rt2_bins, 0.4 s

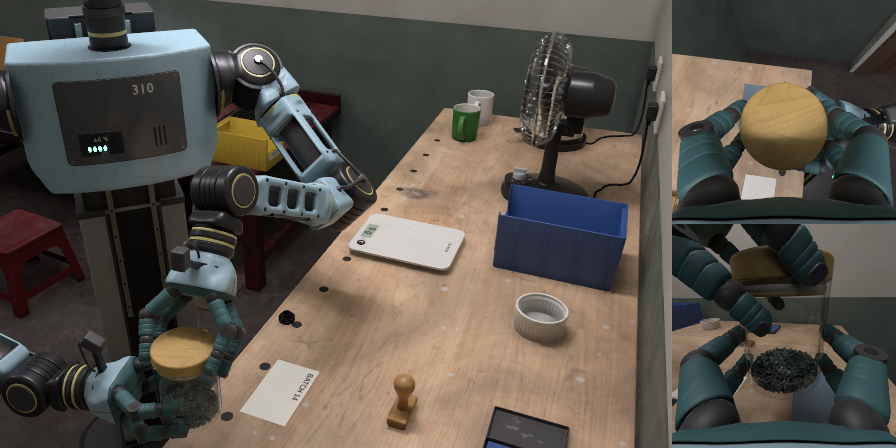R 550 -1 927, 55 83 10, 84 -55 -1, 71, tips 19 -43 130, 19 43 131, -19 44 131, -19 -43 131. L 550 0 986, 53 -42 -74, -61 -79 0, 70, tips 19 43 130, 19 -44 131, -19 -45 131, -19 45 131. Camera 1196 -66 1527, -81 33 -49, 38 93 1

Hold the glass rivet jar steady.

0 127 128 128 128 128 128 128 128 128 128 128 128 128 128 128 128 128 128 128 128 128 128 128 128 128 44 128 137 129 128 122 128 128 123 128 128 133 128
